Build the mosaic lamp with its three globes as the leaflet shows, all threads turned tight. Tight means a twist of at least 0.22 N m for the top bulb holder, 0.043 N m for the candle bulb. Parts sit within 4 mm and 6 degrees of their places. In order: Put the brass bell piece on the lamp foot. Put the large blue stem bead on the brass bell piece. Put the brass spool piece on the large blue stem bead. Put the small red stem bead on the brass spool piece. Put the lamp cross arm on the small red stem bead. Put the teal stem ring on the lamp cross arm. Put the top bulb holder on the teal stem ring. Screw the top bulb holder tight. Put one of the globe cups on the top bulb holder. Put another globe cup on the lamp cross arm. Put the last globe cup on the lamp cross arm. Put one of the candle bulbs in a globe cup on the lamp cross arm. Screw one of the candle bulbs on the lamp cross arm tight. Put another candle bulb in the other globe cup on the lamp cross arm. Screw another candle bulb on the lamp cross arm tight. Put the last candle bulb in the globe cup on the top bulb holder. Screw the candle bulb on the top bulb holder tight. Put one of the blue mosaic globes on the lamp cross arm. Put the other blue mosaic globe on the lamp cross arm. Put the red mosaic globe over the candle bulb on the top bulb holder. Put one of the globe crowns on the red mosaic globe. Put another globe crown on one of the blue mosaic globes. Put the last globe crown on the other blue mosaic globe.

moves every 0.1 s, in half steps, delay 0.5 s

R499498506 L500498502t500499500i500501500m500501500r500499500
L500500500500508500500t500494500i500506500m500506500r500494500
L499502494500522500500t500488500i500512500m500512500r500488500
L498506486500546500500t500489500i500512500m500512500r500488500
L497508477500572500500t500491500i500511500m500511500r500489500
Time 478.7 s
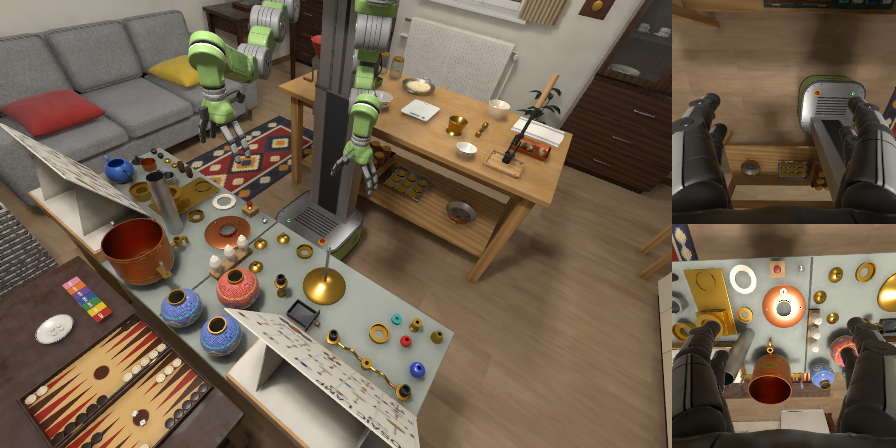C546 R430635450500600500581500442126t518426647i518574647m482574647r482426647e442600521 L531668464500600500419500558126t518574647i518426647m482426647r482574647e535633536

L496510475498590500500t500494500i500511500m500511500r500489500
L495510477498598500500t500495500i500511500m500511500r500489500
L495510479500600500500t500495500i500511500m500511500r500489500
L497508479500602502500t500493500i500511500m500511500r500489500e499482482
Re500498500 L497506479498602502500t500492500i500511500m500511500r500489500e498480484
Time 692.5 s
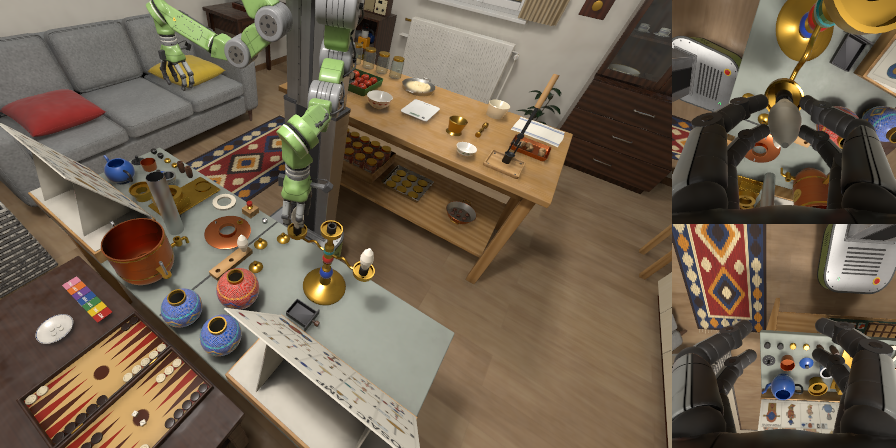C546 R350650579500600500587500451065t518460646i518540646m482540646r482460646e423607561 L487659406500600500492500400031t518523647i518476646m482477647r482523646e501607481

L502498502500384500500
L500498502500384502500
L502498502502384502500
L502498500502384500500
L502500500502384500500
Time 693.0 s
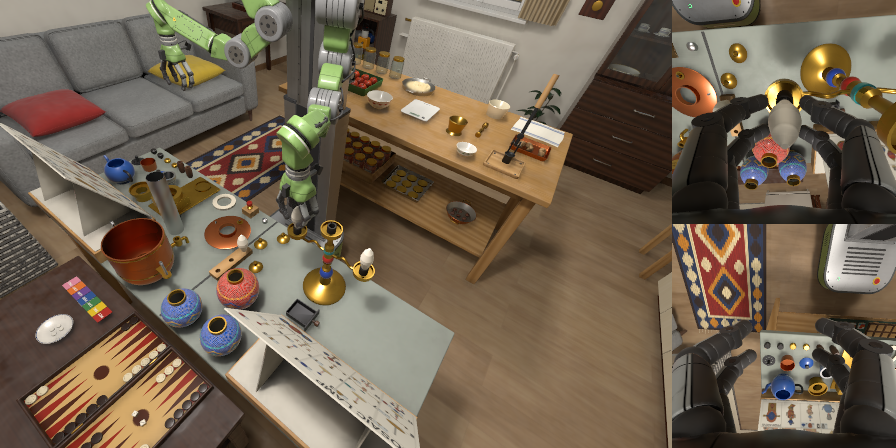C546 R350650579500600500587500451065t518460646i518540646m482540646r482460646e423607561 L487658406500600500583500444031t518523647i518476646m482477647r482523646e501612480

L500500502500384500500
L502498502500384500500e500512498
L502498502500384500500e500504500
L502498502500384500500e502502500
L502500502500386500500
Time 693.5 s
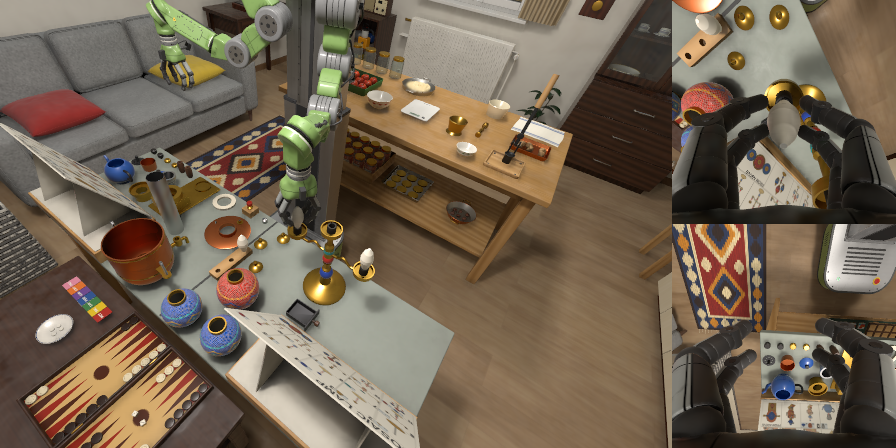C546 R350650579500600500587500451065t518460646i518540646m482540646r482460646e423607561 L487658406499600500590500544031t518523647i518476646m482477647r482523646e501617479

L502500502500396500500e500508498
L500498502500414502500t500498500m500502500
L500498502500448500500t500494500i500506501m500505500r500494501
L502500502500482500500i500510501m500505500r500491501
L502500502500500500500t500494500i500505500m500505500r500495500
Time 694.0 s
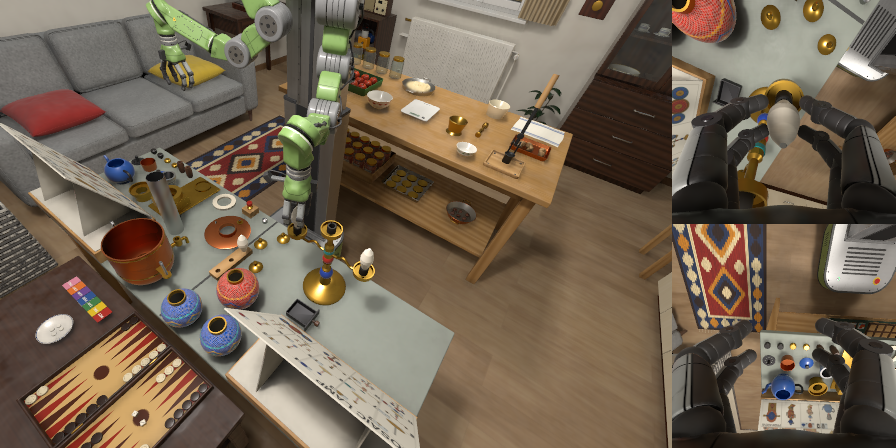C546 R350650579500600500587500451065t518460646i518540646m482540646r482460646e423607561 L487658406499600500507500600031t518523647i518476646m482477647r482523646e501620478

Lt500496500i500505500m500505500r500495500
Lt500495499i500506498m500506498r500494498
Lt500492496i500513495m500512495r500488495
L500498502500502500500t500492496m500512495r500489495
L500498502500522500500t500494497i500510496m500509497r500493497
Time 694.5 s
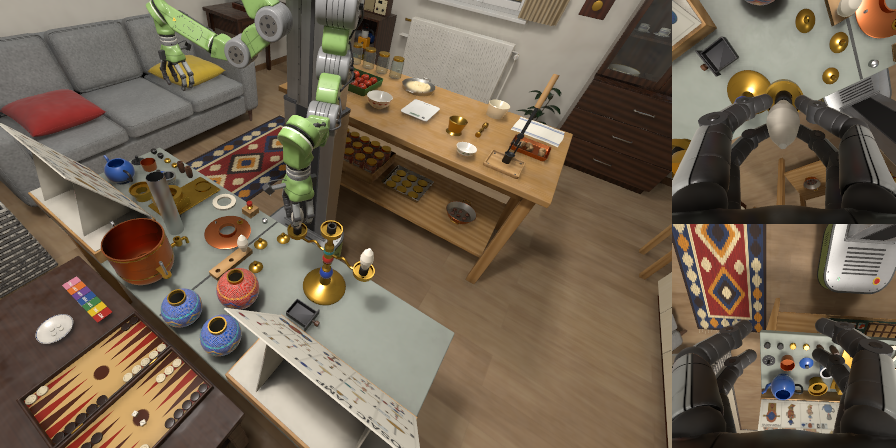C546 R350650579500600500587500451065t518460646i518540646m482540646r482460646e423607561 L487659406499600499457500590020t518518647i518482647m482481647r482518647e501621478

L502496502498550500500i500511496m500509497r500492497
L502496502498580500500t500493497i500512495m500511496r500490496
L502498502500602500500t500492497i500514494m500512495r500489495
L502496502500614500500t500491496i500516493m500514494r500487494
L502496502500618500500t499490495i500517492m500516493r500485493
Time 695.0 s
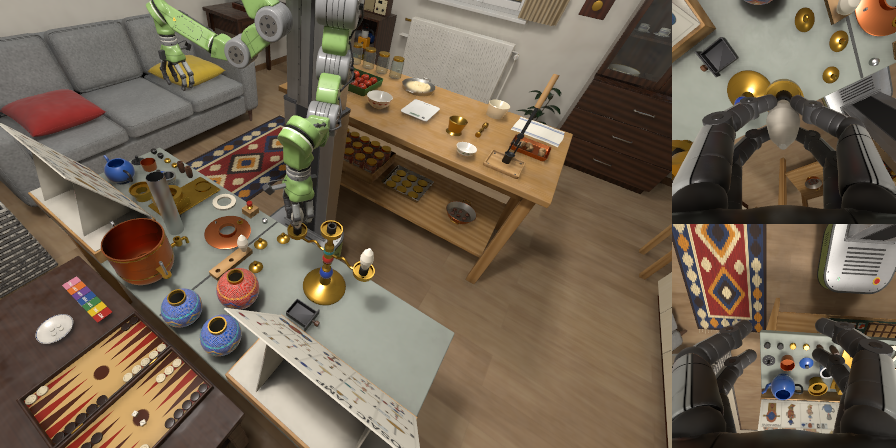C546 R350650579500600500587500451065t518460646i518540646m482540646r482460646e423607561 L487659406499600500459500591012t519513646i518485646m482485646r482513645e501622478

L502496502500618500500t499490496r500485494
L502496502500618500500i500518492m500516493
L502496502498618500500m500517493r500484493
L502496500498618500500m500516493r500485493
L502496500500618500500t499491496i500516493m500515494r500486494
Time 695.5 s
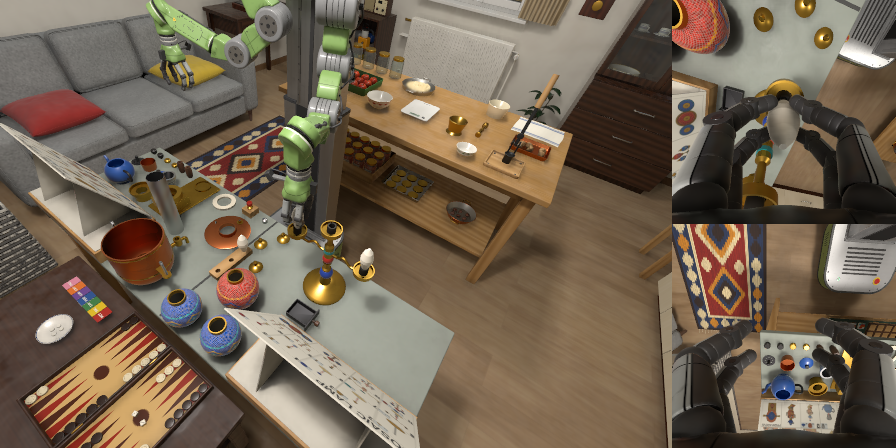C546 R350650579500600500587500451065t518460646i518540646m482540646r482460646e423607561 L488659406499600500540500592011t519512645i518486646m482486645r482513645e501619479

L502496500500618500500t499492497i500515494m500514495
L502496500500618500500m500513495r500487495
L502496500498618500500i500514494r500488495
L502498500498618500500t499493497i500513495m500512495r500489496
L502498500500618500500t499494497i500512495m500511495r500490496
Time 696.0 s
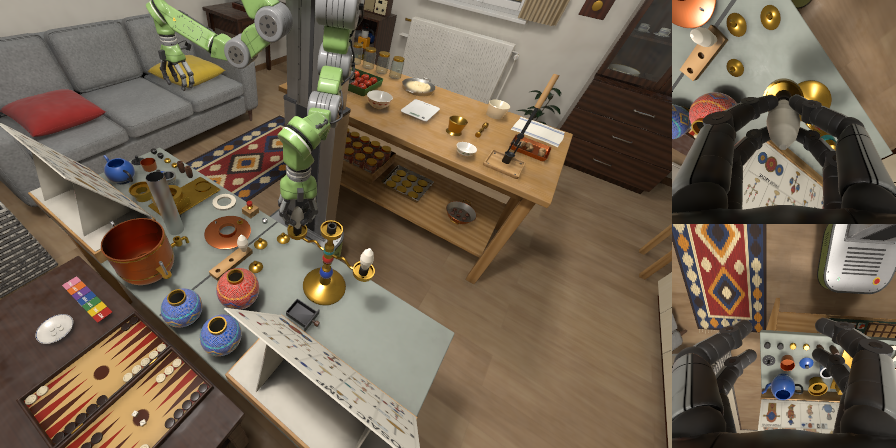C546 R350650579500600500587500451065t518460646i518540646m482540646r482460646e423607561 L488659406500600500600500510010t519512645i518486646m482486645r482513645e501615480

L502498500500618500500t499495498m500510496r500491497
L500498500498618500500i500511496
L500498500498620500500i501512495
L500498500500618500500
L500498500500618500500
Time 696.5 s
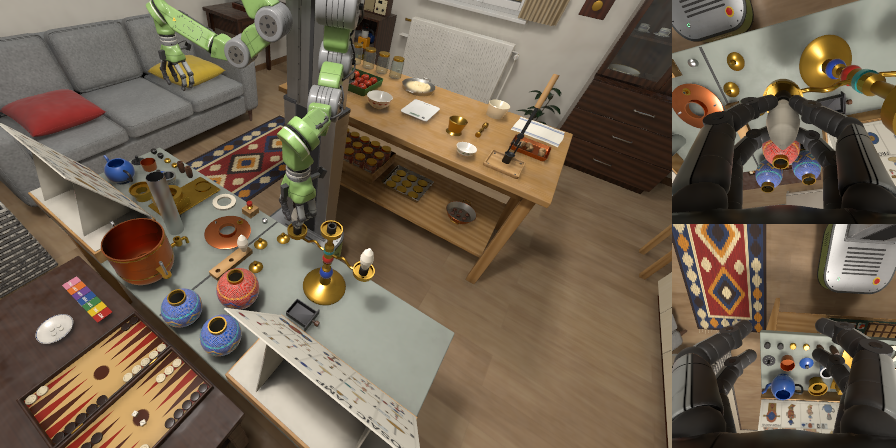C546 R350650579500600500587500451065t518460646i518540646m482540646r482460646e423607561 L488659406500600500557500418011t519512645i518486646m482486646r482513645e501610480

L500498500498618500500
L500498500498604500500i501511496r501492497
L500498500500586500500t500495498i501510496m501509497
L502498500500556500500t500498500i500504499m500504499r500497499
L502498500500526500500t500501500i500499500m500499500r500501500
